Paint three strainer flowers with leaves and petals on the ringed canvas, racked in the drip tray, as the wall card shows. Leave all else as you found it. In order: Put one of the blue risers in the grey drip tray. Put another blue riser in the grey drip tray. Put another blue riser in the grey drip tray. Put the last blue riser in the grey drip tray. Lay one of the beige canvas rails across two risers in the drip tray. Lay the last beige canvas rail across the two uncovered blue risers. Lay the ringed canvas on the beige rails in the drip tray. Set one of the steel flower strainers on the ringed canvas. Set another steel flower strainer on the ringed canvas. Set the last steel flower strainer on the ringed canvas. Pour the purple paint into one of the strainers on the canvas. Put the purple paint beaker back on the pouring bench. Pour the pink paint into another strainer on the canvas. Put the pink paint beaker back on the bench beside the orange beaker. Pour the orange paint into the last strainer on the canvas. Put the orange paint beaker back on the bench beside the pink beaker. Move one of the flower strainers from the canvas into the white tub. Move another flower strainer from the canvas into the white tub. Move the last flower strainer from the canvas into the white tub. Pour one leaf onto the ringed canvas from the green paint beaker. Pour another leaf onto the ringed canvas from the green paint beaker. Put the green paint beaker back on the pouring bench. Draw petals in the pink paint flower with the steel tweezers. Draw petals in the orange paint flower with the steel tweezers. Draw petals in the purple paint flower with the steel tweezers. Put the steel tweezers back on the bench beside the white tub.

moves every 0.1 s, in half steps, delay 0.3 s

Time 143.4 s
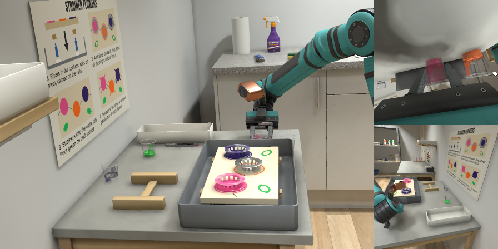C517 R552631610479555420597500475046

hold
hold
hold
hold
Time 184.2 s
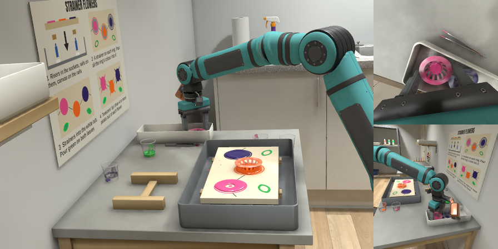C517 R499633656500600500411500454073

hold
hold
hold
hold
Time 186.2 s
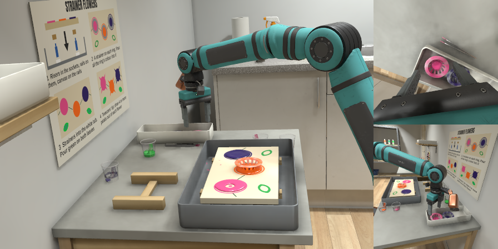C517 R502617649500600500412500452081

R562492373499486501500
R559494373499486501500
R559494373499486499500
R556494370499486499500
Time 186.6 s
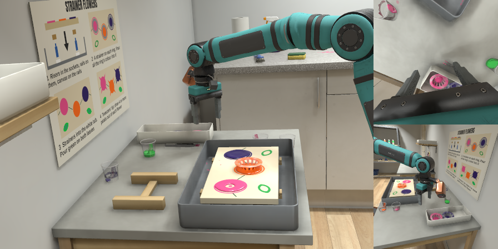C517 R512613628500600500416500446084

R555494368500486500500
R552494368500486500503
R548494367500486500500
R542494364499484499500
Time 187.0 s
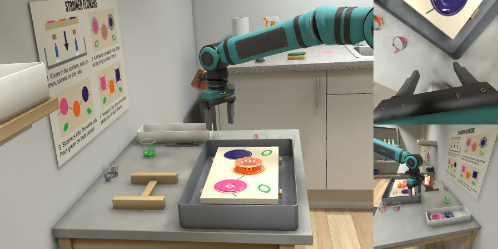C517 R522613606500600500421500439084

R537494364497484500500
R532494363499482501500
R527494363499482501500
R521494360500480500504
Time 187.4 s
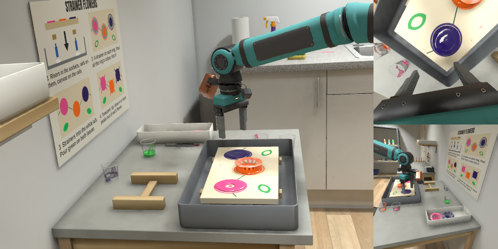C517 R528612586500600501426501432087

R513494363499480499500
R508494370499480499500
R504494391497484500500
R503494418499488501500
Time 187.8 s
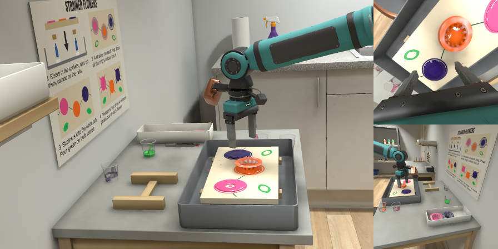C517 R533612559500600501436501423091

R501496451499492501500
R500496477
hold
hold
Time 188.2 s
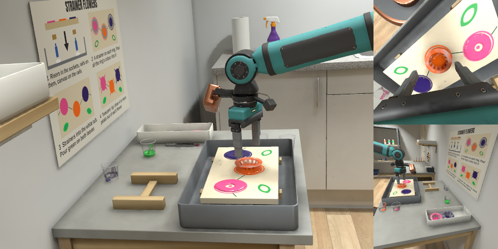C517 R534611543500600501442501418091

hold
hold
hold
hold
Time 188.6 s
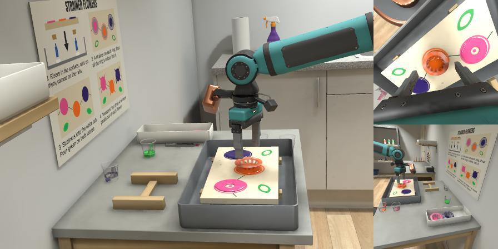C517 R533611543500600500443500418091

hold
R501498501
hold
hold
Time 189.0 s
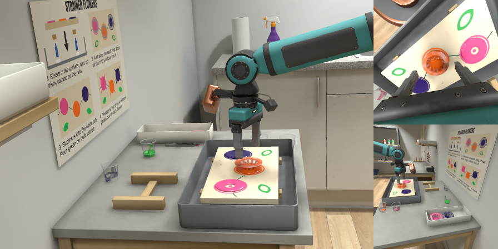C517 R533611543500600500443500418091

hold
R503520500
R503540500
R501554501
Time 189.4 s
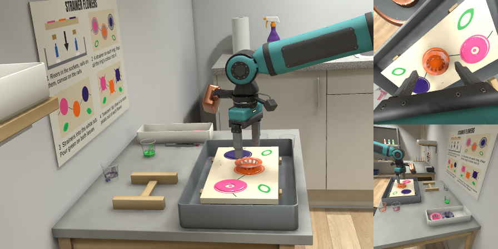C517 R533611543500600500443500418091

R501552501
R500534500
hold
R501502499
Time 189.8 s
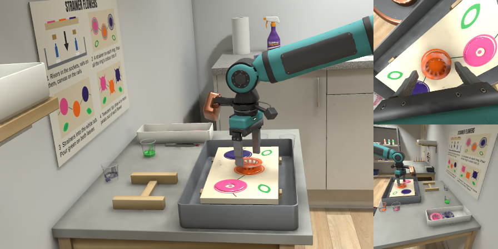C517 R533619543500600500443500418091

hold
R503498500500502500479
hold
hold
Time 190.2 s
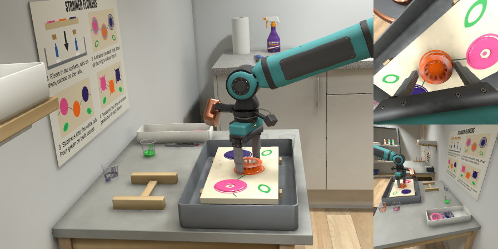C517 R533621543500600500443500418091

hold
hold
hold
R501494499499500501504
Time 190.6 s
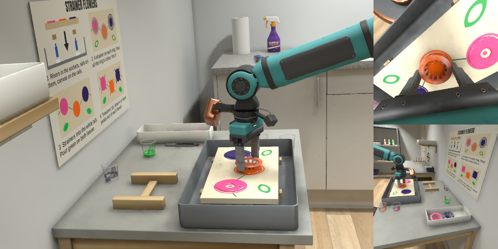C517 R533621543500600500442500419073

R501488499
R501484499
R503484500
R503486500
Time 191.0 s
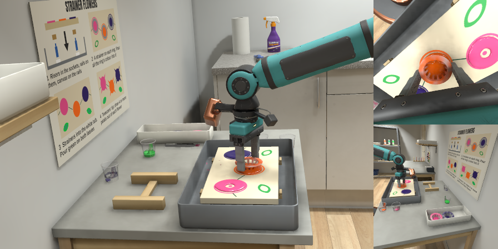C517 R533621543500600499442499419073

R503486500
R501484499
R500482500
R496478507500502500500
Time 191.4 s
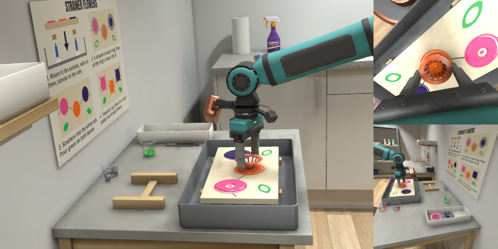C517 R533618543500600499442499419073

R487474518500506500500
R468478547500518500500
R448486572501528499500
R432496596501536499500
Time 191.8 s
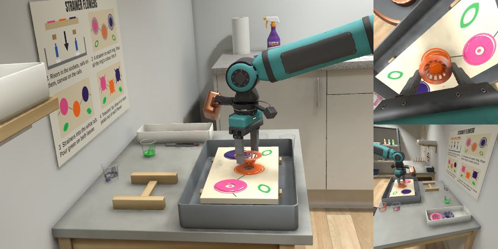C517 R533615544500600499441499419073

R427498605501540499500
R424498608501542501500
R424498608501542501500
R424498610501542501500
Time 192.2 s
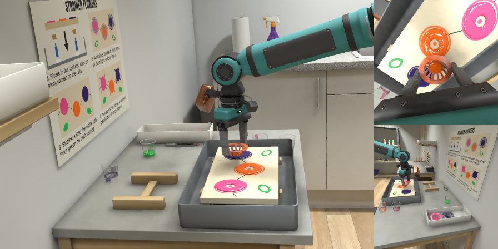C517 R522614559500600499427500432073

R424498610501544501500
R425498612501546501500
R425498609501546499500
R427498610501546499500
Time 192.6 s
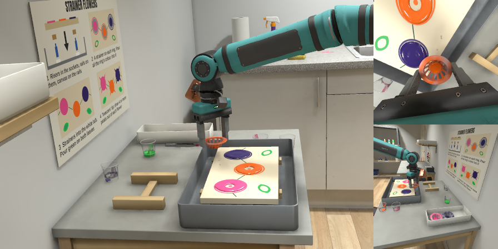C517 R508614578500600499412499453073

R427498610500546500500
R428496612501546501500
R429496610501548501500
R431496612503550500500
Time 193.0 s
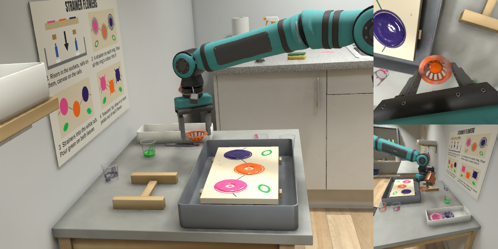C517 R495614597500600499402500480073

R432498613500552500500
R434498615500552500500
R435498616500554500500
R436498615501554501500
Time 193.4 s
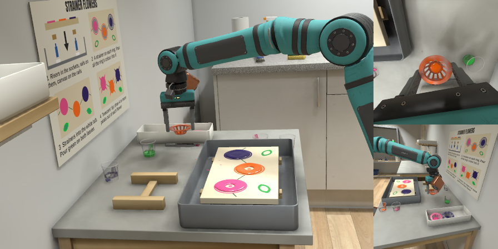C517 R484613615500600500400500506073

R438498616501556501500
R438498616501558501500
R439498617500558500500
R444500613500556500500
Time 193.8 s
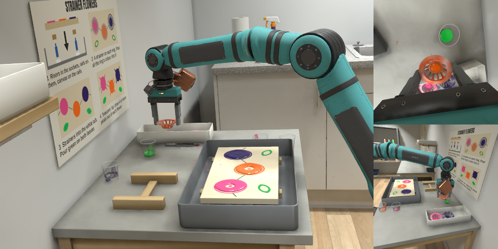C517 R471614638500600500409500541073

R449504602500552500500
R463516574500538500500
R479528544501524501500
R492524517
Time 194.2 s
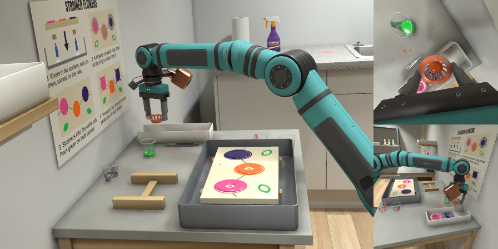C517 R461614658500600500428500570073

hold
R501502499
R501500499
hold
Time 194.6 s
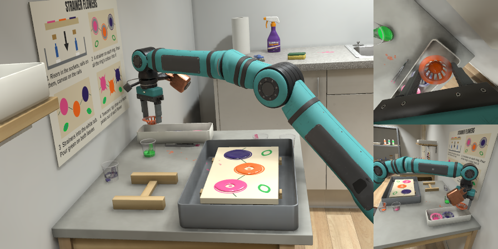C517 R458618664499600500436499577073

hold
hold
hold
hold
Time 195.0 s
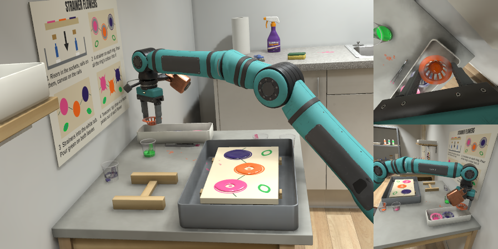C517 R458619664499600500436499577073

R501494496
hold
hold
hold
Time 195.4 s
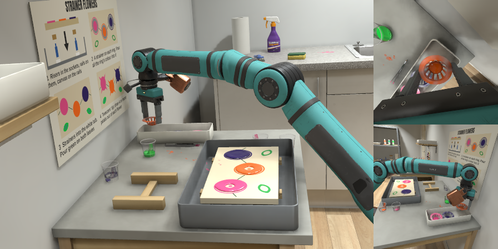C517 R458619664499600500436499577073

hold
hold
hold
hold
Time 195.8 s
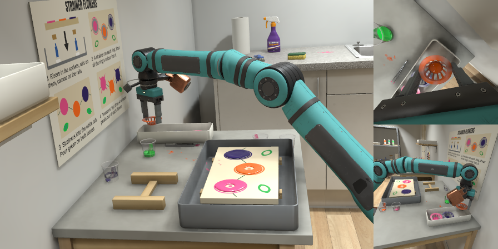C517 R458618663499600500436499577073

hold
R506518497499500499500
R507538499
R507558499
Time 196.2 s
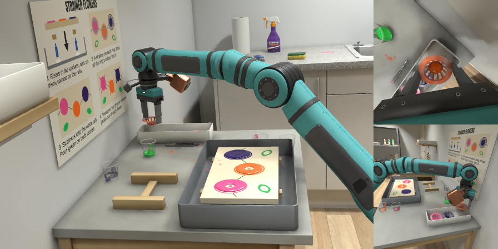C517 R458618663499600500436499577073

R504562499
R503558497
R503548497
R503528497
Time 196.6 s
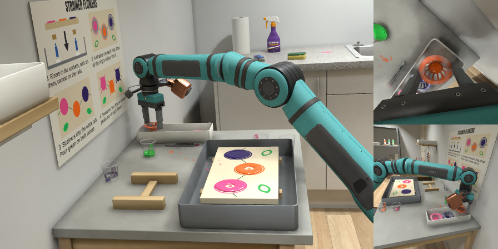C517 R459627663500600499436501577073

hold
hold
hold
hold
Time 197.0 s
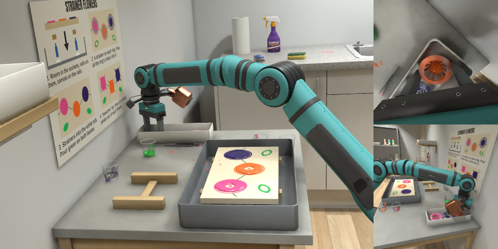C517 R459634663500600499436500577073

R501496499500500500510
R501496499500500500508
hold
hold
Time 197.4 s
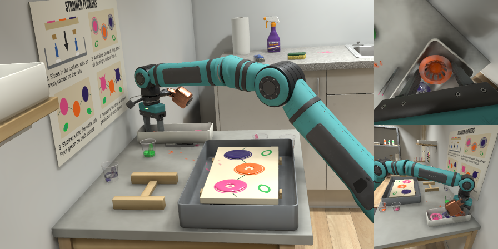C517 R459634663500600499436500577082

hold
hold
R501470499
R501440496
